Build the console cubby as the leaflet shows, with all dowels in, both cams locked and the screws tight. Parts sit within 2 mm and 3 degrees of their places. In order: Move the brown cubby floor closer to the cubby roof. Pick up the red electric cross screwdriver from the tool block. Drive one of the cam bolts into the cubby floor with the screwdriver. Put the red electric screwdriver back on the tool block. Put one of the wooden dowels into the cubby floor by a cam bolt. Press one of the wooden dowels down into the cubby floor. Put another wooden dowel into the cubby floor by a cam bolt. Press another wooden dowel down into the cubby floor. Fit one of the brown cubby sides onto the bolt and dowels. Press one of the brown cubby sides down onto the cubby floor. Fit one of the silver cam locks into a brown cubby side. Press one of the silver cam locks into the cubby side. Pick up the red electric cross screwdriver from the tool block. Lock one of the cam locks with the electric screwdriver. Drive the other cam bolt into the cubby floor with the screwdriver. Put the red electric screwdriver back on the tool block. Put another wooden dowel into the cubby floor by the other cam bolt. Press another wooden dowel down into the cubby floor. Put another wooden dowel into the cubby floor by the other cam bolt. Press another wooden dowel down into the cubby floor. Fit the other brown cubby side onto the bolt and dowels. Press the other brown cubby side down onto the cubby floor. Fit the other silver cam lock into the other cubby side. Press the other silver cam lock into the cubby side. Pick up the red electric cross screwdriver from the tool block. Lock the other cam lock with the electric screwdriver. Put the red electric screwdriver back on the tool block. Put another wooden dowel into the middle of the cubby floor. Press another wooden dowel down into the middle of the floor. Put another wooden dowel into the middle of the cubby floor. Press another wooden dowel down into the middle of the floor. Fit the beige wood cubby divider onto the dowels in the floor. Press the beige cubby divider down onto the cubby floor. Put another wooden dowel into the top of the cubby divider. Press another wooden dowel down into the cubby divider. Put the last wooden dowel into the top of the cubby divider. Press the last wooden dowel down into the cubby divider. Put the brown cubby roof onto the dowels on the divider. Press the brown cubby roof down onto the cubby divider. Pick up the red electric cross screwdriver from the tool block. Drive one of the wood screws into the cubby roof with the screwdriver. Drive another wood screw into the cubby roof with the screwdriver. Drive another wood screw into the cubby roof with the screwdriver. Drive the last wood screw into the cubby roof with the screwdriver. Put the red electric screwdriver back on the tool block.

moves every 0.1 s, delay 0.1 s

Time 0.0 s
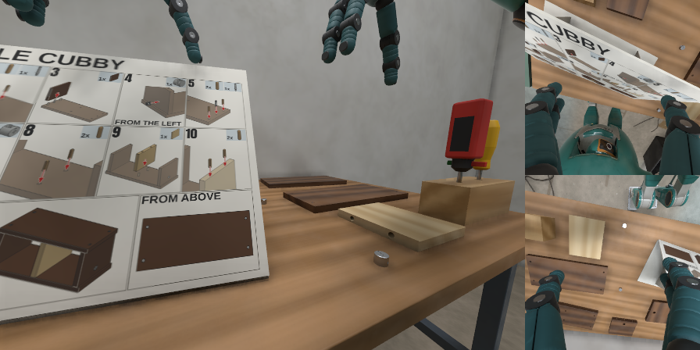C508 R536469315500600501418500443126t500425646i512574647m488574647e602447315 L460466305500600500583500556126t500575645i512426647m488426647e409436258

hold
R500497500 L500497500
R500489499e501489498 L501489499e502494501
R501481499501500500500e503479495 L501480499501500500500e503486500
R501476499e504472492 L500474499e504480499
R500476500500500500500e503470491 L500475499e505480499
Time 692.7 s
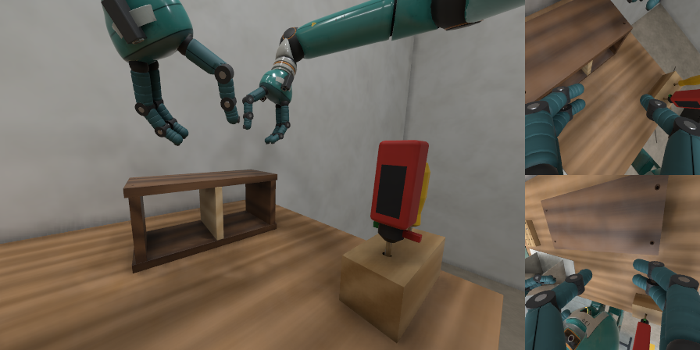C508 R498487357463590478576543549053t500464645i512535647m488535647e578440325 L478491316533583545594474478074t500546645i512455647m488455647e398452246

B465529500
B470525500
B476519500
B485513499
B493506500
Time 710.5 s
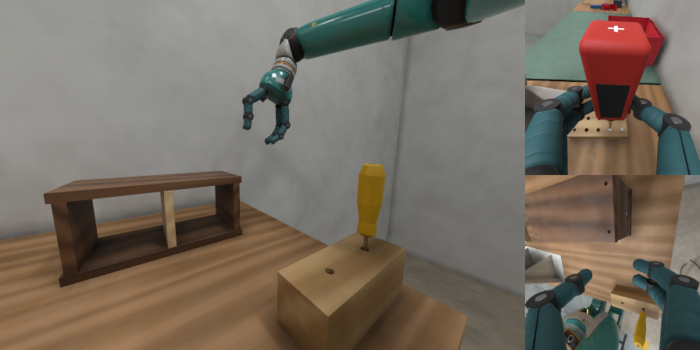C508 R498487357463591479576542549053t500464645i512535647m488535647e579440325 L330509276426548452446500584035t500525645i512473646m488473646e391450238

L501505501
L500504500
L500504500
L500505500
hold
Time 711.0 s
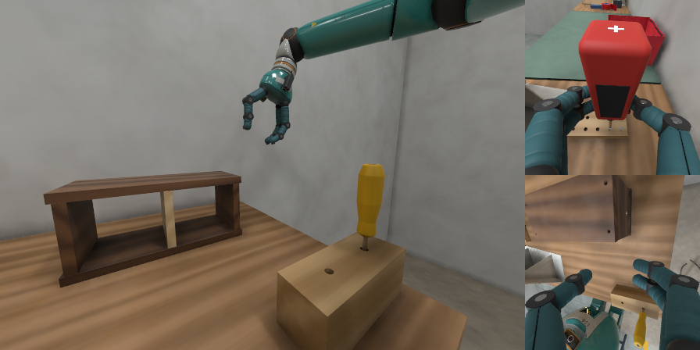C508 R498487357463591479576542549053t500464645i512535647m488535647e578440325 L330510277426547452446500584035t500525645i512473646m488473646e391451239

hold
hold
L500502499
L500499499
L500494500
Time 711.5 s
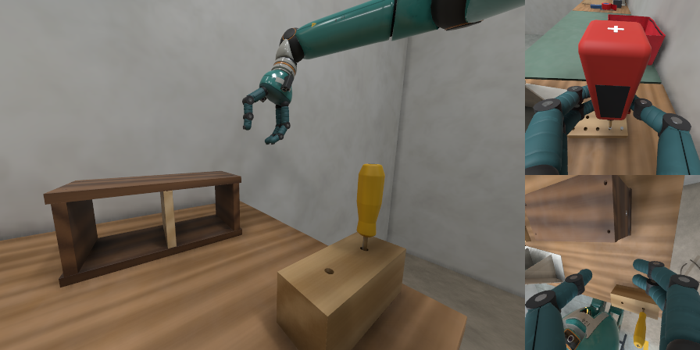C508 R498488357463591478576542549053t500464645i512535647m488535647e578440325 L331511277426547452446500584035t500525645i512473646m488473646e391451239

L500489500
L500483500
L502480498
L503479497
L504484494
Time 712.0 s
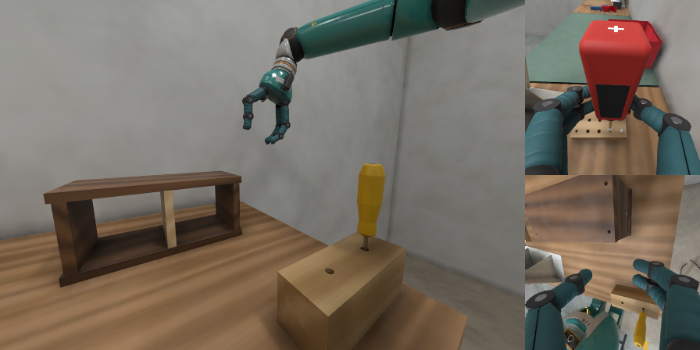C508 R498487357463591479576542549053t500464645i512535647m488535647e579440325 L331503276426548453446500584035t500525645i512473646m488473646e391447237

L504491493
L503495495
hold
hold
hold
L504493501499502500500
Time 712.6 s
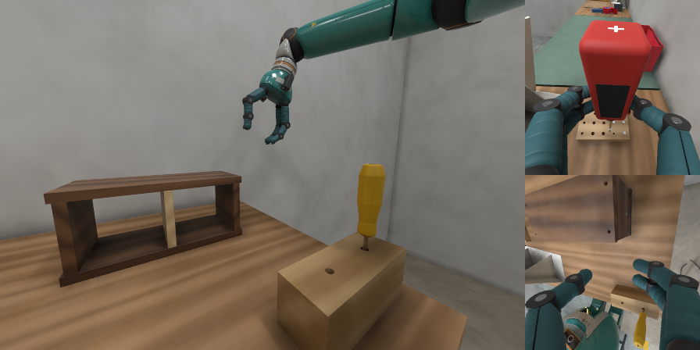C508 R498487357463591478576542549053t500464645i512535647m488535647e579440325 L332500274426548453446500584035t500525645i512473646m488473646e391443234

L509486503500504500500
L522479508500508500500
L536475513500512500500
L547472516500515500500
L552472518500516500500e514471494
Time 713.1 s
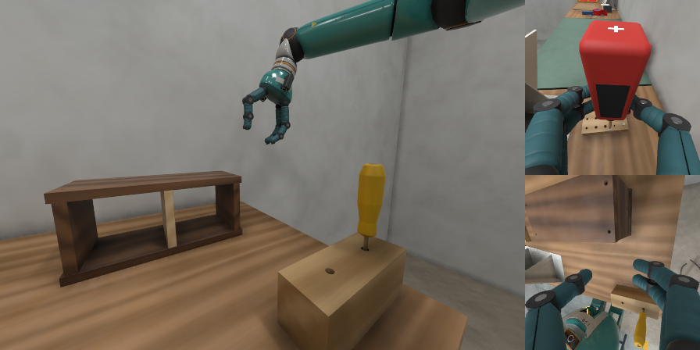C508 R498487357463591478576542549053t500464645i512535647m488535647e579440325 L341492278421548462457500590035t500525645i512473646m488473646e392435230

L553473519500516500500
L553474519500516500500
L550477517500515500500
L544480515500513500500
L532485511499509500500
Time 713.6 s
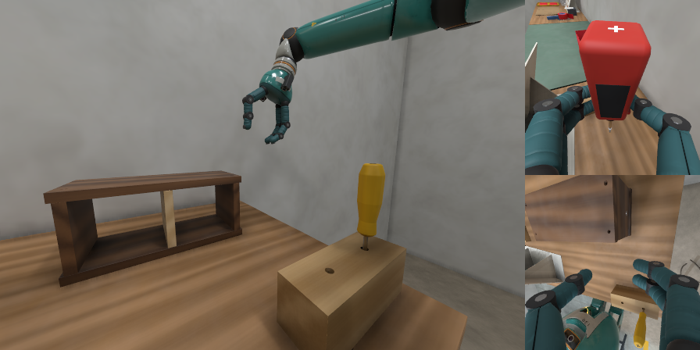C508 R498487357463591478576542549053t500464645i512535647m488535647e578440325 L369477288413547488486500599035t500525645i512473646m488473646e400422228

L520491507499505499500
L509496504500502499500
L502498501
hold
hold
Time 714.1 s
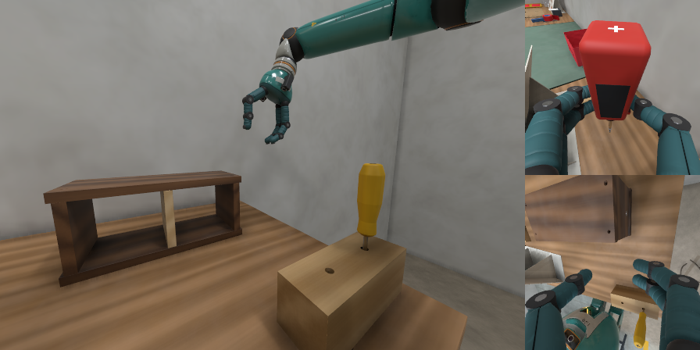C508 R498487357463591478576542549053t500464645i512535647m488535647e579440325 L379473292412548496496501600035t500525645i512473646m488473646e403419229

B501500500
B509501500
B522501499
B530501498
B528500499
B515500500
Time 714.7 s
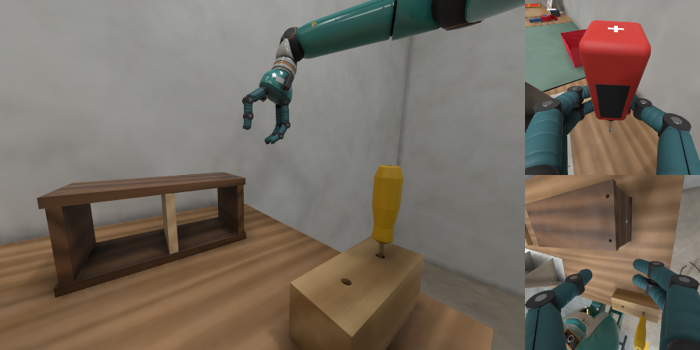C508 R498487357463591479576542549053t500464645i512535647m488535647e579440325 L379473291412548496496500600035t500525645i512473646m488473646e403419229

hold
hold
hold
hold
hold
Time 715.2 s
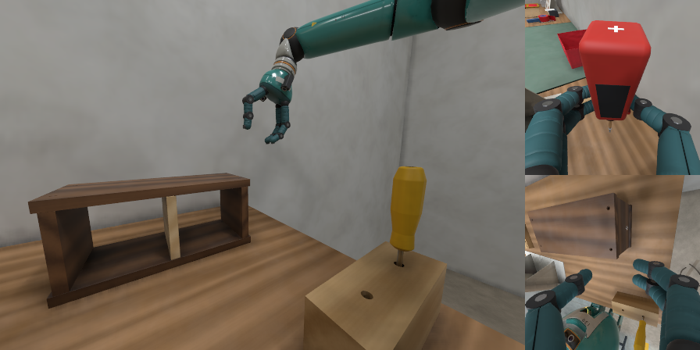C508 R498487357463591479576542549053t500464645i512535647m488535647e578440325 L379473291412548496495500600035t500525645i512473646m488473646e403419229

hold
hold
hold
hold
L506497502500502500500
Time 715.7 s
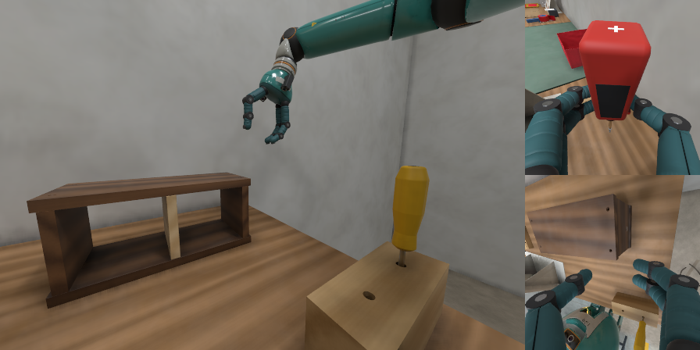C508 R498487357463591479576542549053t500464645i512535647m488535647e578440325 L379473291412548496495500600035t500525645i512473646m488473646e403419229

L513494504500504500500
L525489508500507500500
L534485512500510500500
L543481516500513500500
L548480517500514500500
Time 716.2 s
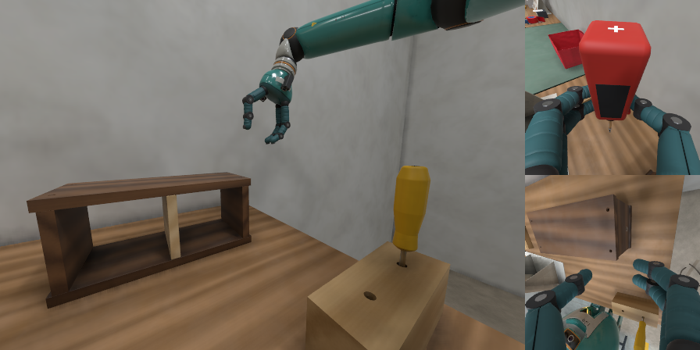C508 R498487357463591478576542549053t500464645i512535647m488535647e579440325 L389469295412548505506500600035t500525645i512473646m488473646e407416229

L550480518500515501500e523486506
L550482518500515501500e524487506
L549484518500515500500e523490507
L546489517500514500500e520493507
L533502513500511500500
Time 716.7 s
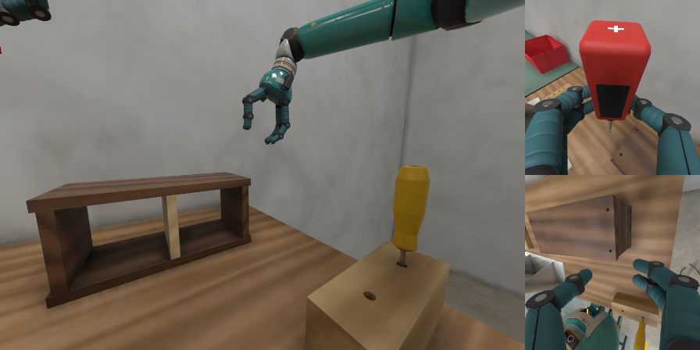C508 R498487357463591478576542549053t500464645i512535647m488535647e578440325 L416459305417548529533501594035t500525645i512473646m488473646e418410233

L519514508500507500500
L507517503
L502514501
L500509500
hold
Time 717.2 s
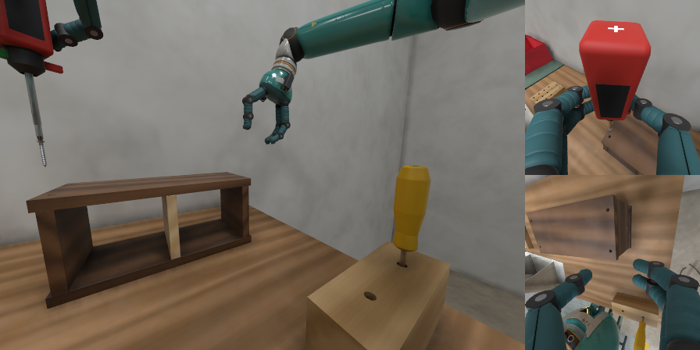C508 R498487357463591478576542549053t500464645i512535647m488535647e579440325 L426464310421548538544501590035t500525645i512473646m488473646e422411237

hold
Lt500466485i500531487
hold
L501504499
L502509499
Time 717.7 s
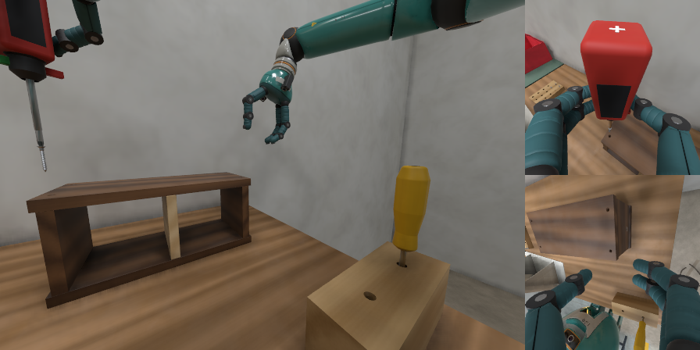C508 R498487357463591479576542549053t500464645i512535647m488535647e579440325 L426465309421548538544501590035t500526645i512474646m488474646e422411238

L503512499
L502512499
L501510499
L501507499
L501504500
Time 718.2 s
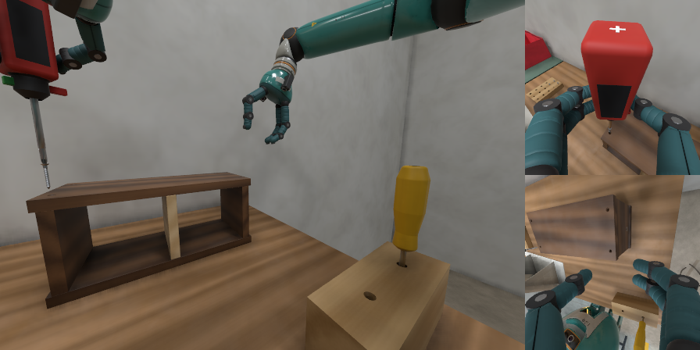C508 R498487357463591478576542549053t500464645i512535647m488535647e579440325 L427472309421548538544501590035t500526645i512474646m488474646e422414240

hold
hold
hold
L500501499
L500502500
L500503500
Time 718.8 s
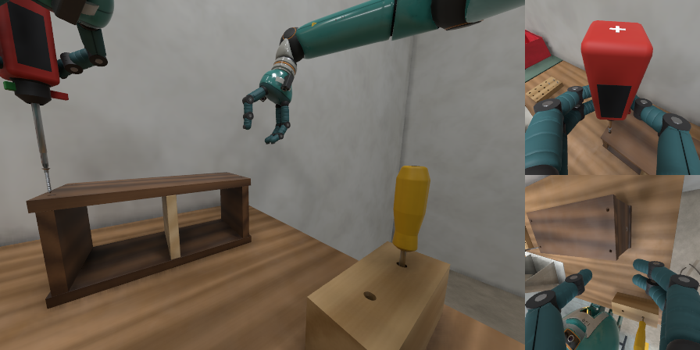C508 R498487357463591478576542549053t500464645i512535647m488535647e578440325 L427473309421548538544501590035t500526645i512474646m488474646e422414241

L501503500
L501503500
L500504500
L500504500
L500504500
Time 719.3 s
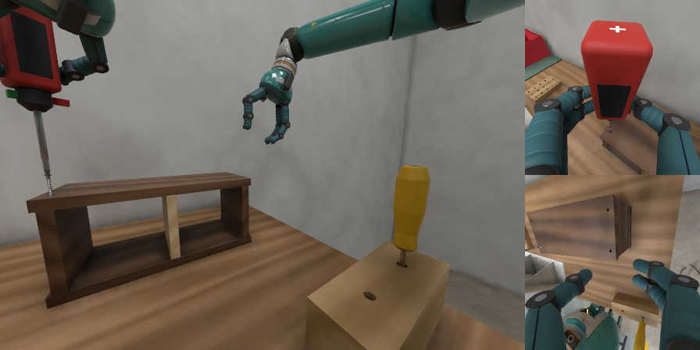C508 R498487357463591478576542549053t500464645i512535647m488535647e578440325 L427475309421548538544501590035t500526645i512474646m488474646e422415242

hold
hold
hold
L500501500
L500503500
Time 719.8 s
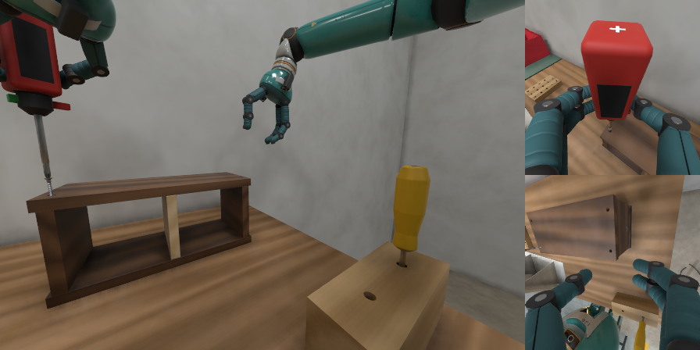C508 R498487357463591478576542549053t500464645i512535647m488535647e578440325 L427476309421548538544501590035t500526645i512474646m488474646e422416242

L500506499
L501506499
L501505500
L500504500500501500500
L500504500
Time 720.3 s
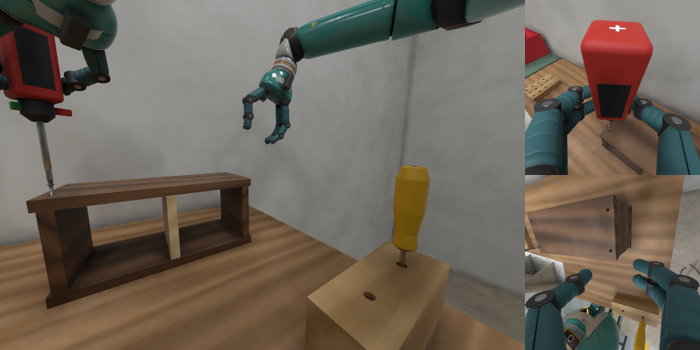C508 R498487357463591479576542549053t500464645i512535647m488535647e578440325 L427478309421547538544500590035t500526645i512474646m488474646e422417244

L499505500e502499500
hold
L500506500t500465484m500529489
hold
L500507500
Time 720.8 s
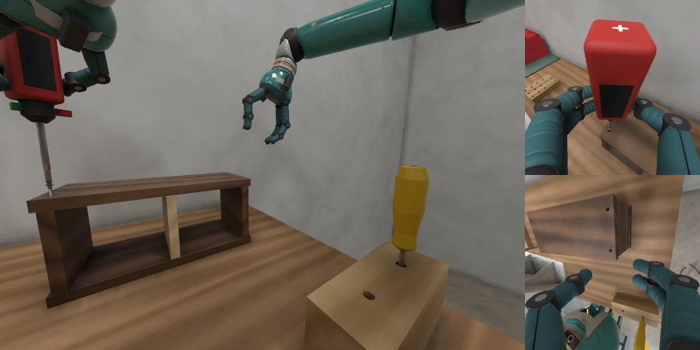C508 R498487357463591479576542549053t500464645i512535647m488535647e578440325 L427479309421547539544500590035t500526645i512474646m488474646e423416243

hold
L499507500
L499508500
hold
L499508500
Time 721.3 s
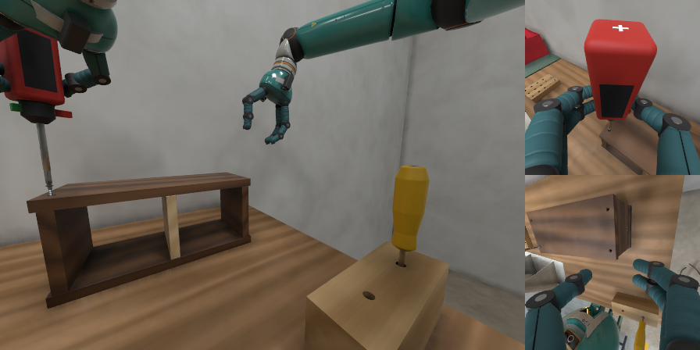C508 R498487357463591479576542549053t500464645i512535647m488535647e578440325 L427479309420546539544500590035t500526645i512474645m488474646e423416244

L499509500
hold
L499509500
L499510501
hold
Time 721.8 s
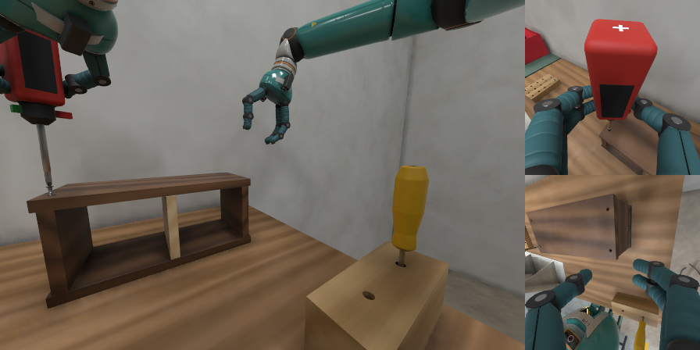C508 R498487357463591479576542549053t500464645i512535647m488535647e578440325 L427479309420546539544500590035t500526645i512474645m488474646e423417244

L498510500t500463481i500528490m500528490
L498510500
L499511500
L499511501
hold
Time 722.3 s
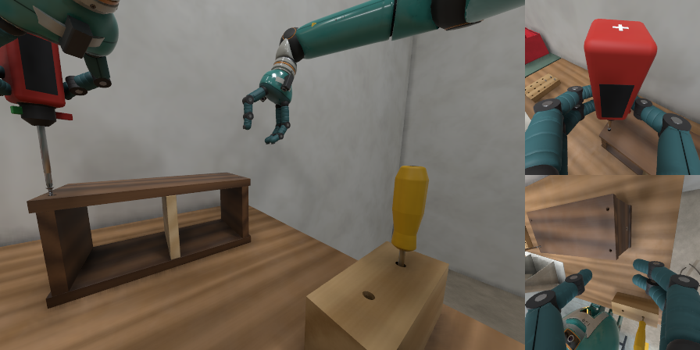C508 R498487357463591479576542549053t500464645i512535647m488535647e578440325 L428480309420546539544500590035t500526645i512474645m488474645e423417244

L498511501
L498512500
hold
L499512500
hold
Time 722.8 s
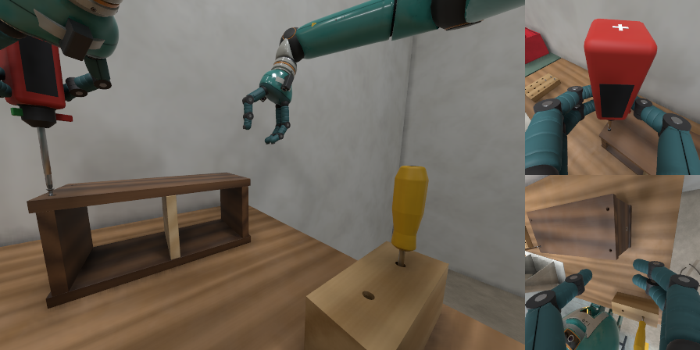C508 R498487357463591479576542549053t500464645i512535647m488535647e578440325 L427480309420546539543500590035t500526645i512474645m488474645e423417245

L498512501
hold
hold
hold
hold
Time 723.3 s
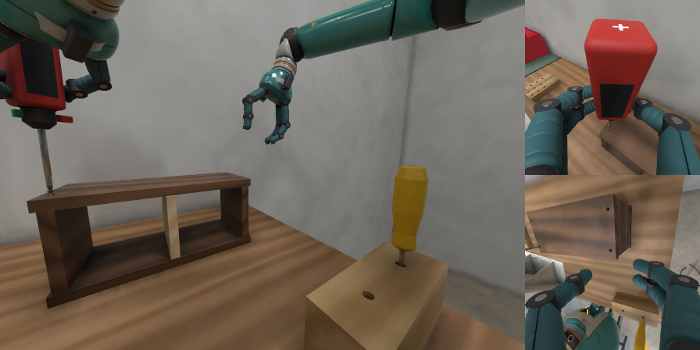C508 R498487357463591479576542549053t500464645i512535647m488535647e578440325 L427481309420546539543500590035t500526645i512474645m488474645e423418245

hold
L499510500
hold
hold
hold
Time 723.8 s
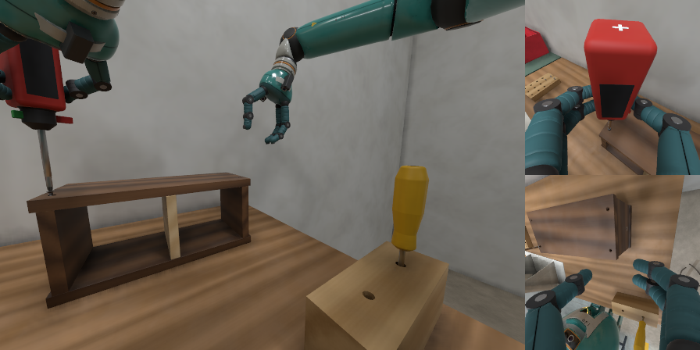C508 R498487357463591479576542549053t500464645i512535647m488535647e578440325 L427481309420546538543500590035t500526645i512474645m488474645e423418245

hold
hold
hold
L499510501
hold
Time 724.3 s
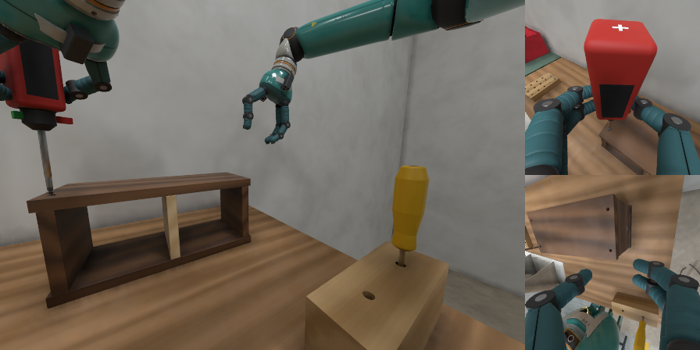C508 R498487357463591479576542549053t500464645i512535647m488535647e578440325 L427481309420546538543500590035t500526645i512474645m488474645e423418245

L499511500
hold
L499512500
hold
L498512501
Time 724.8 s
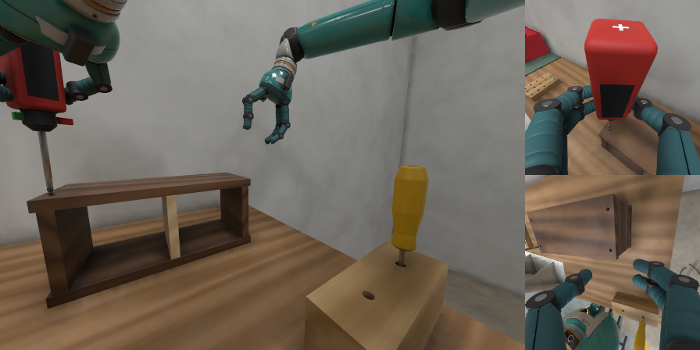C508 R498487357463591479576542549053t500464645i512535647m488535647e578440325 L428482309420546539543500590035t500526645i512474645m488474645e423418245

L498513501
hold
L499513500
L499514500
hold
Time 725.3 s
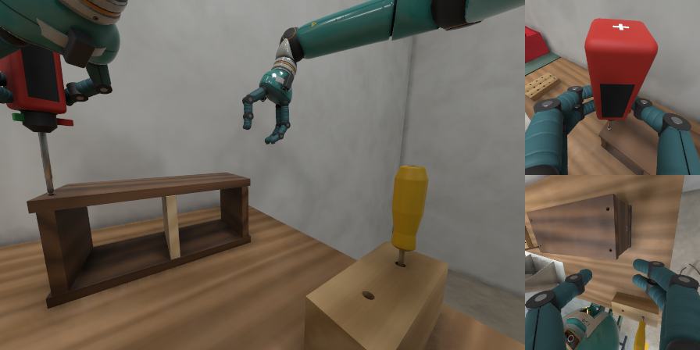C508 R498487357463591479576542549053t500464645i512535647m488535647e578440325 L427482309420546538543499590035t500526645i512474645m488474645e423418246

L498514501
hold
hold
hold
L499514500
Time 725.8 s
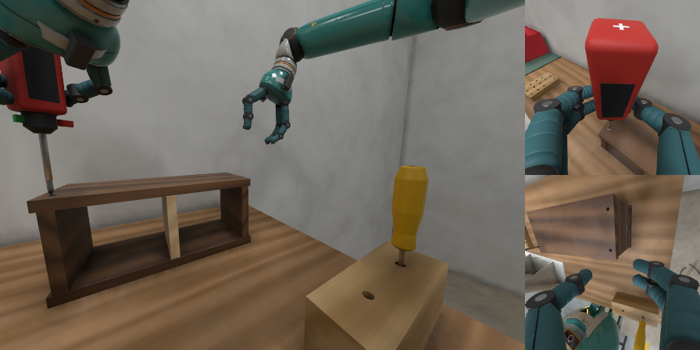C508 R498487357463591479576542549053t500464645i512535647m488535647e578440325 L427482309420546538543500590035t500526645i512474645m488474645e423418246

hold
hold
L498514501
hold
hold
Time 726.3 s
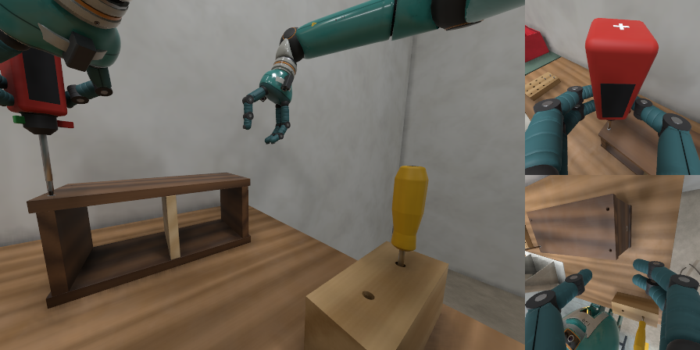C508 R498487357463591479576542549053t500464645i512535647m488535647e578440325 L427483309420546538543499590035t500526645i512474645m488474645e423419246

hold
L499514500
hold
hold
L498514501
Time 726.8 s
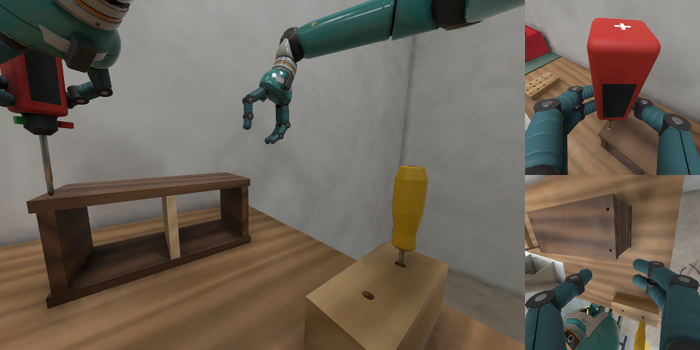C508 R498487357463591479576542549053t500464645i512535647m488535647e578440325 L428483309420546538542499591035t500527645i512474645m488475645e423419246

hold
hold
hold
hold
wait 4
L499507500
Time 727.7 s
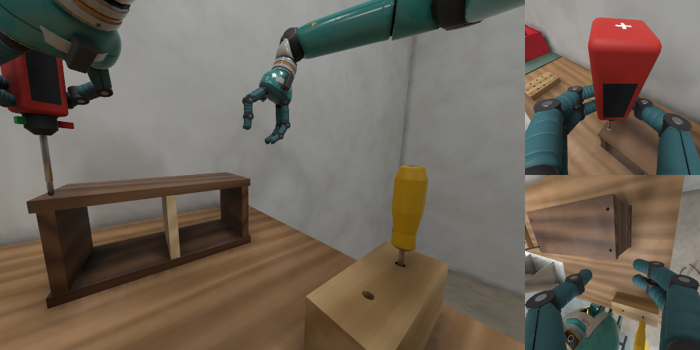C508 R498487357463591479576542549053t500464645i512535647m488535647e578440325 L427483309419546538542499591035t500527645i512475645m488475645e423419246

L499500500
L498492501
L497483499500501499500
L489481494500496499500t500464482i500529489m500529489
L477487488500491498500
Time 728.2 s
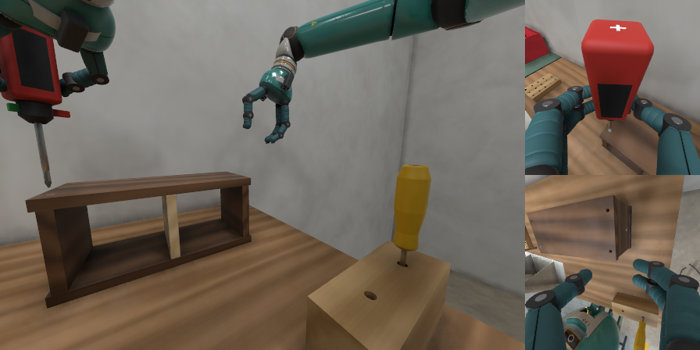C508 R498487357463591479576542549053t500464645i512535647m488535647e579440325 L426478309420548538543500590035t500526645i512474646m488474646e422417243

L462495483500487497500e481498485
L450502478500483496500e476501483
L445506474500481496500
L445508473500480497500
L446509474499481498500
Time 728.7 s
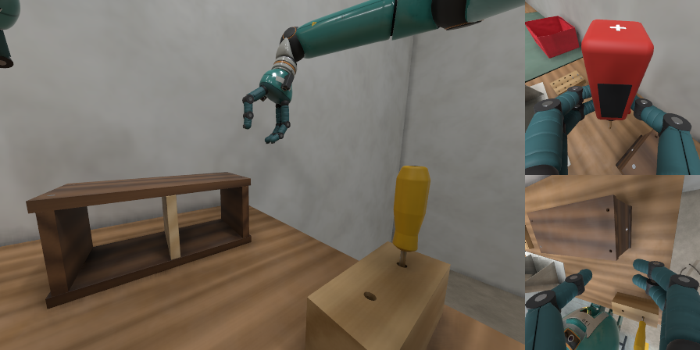C508 R498487357463591479576542549053t500464645i512535647m488535647e579440325 L402478297416553513515498599035t500526645i512474646m488474646e411417235

L446509475499481499500
L445510475500481499500e481510487
L445510475500481500500
L446510475500481501500
L445512474499481502500
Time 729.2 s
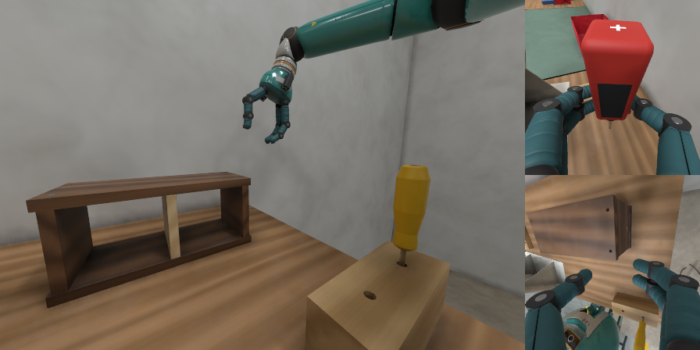C508 R498487357463591479576542549053t500464645i512535647m488535647e579440325 L371483282418554482478499598035t500526645i512474646m488474646e398423227

L445513474499481502500
L446514475499481502500
L447515476499481503500e490520504
L448517476499481504500e492523510
L458521482499484504500e494526513
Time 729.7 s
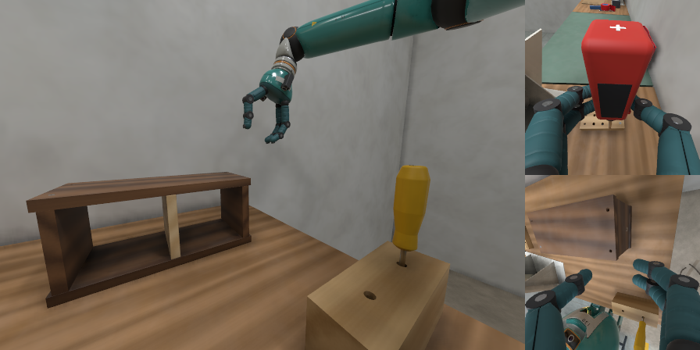C508 R498487357463591479576542549053t500464645i512535647m488535647e579440325 L341491268428551452444499583035t500526645i512474646m488474646e390433225

L471525488499488504500e497525514
L486523494e498518511
L497517499500499501500e498511504
L501510500
hold
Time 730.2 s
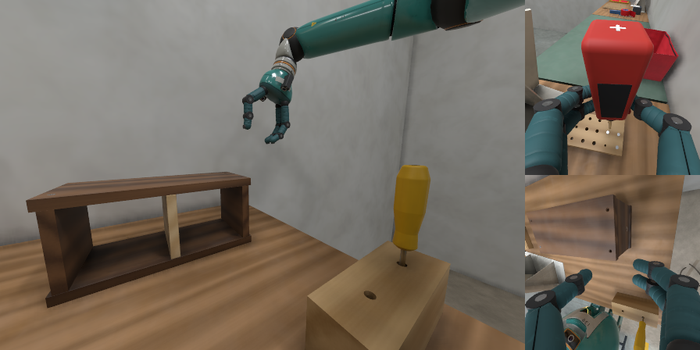C508 R498487357463591478576542549053t500464645i512535647m488535647e578439325 L331502263434547441432497573035t500526645i512474646m488474646e388444231

Lt500465483m500530488
hold
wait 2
L501504500499500499500
L501509500
L500511500499500499500
